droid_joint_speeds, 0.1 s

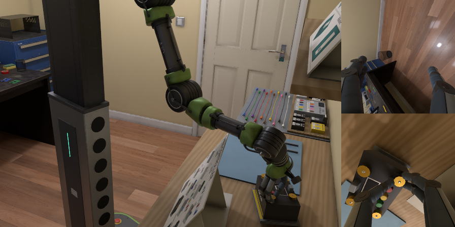R joints 92 19 69 39 -79 101, 126 -738 948, -1 1 -100, -96 30 1, 15, tips 0 -16 144, 12 16 146, -12 16 146. L joints 81 -1 88 0 -83 -46, 216 646 918, 54 41 -74, -62 -40 -67, 126, tips 0 75 145, 12 -74 147, -12 -74 147. Torso joints 822. Base. Camera -751 -1027 1620, 69 59 -41, 66 -75 3

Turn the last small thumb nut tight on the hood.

[-0.04, -0.05, 0.15, -0.17, 0.12, 0.41, 1.00, 0.000, -0.040, 0.019, 0.000, 0.038, 0.020, 0.000, 0.034, 0.016, 0.00, 0.00, 0.00, 0.00, 0.00, 0.00, 0.00, 0.000, 0.000, 0.000, 0.000, 0.000, 0.000, 0.000, 0.000, 0.000, 0.000, 0.000, 0.000, 0.00]
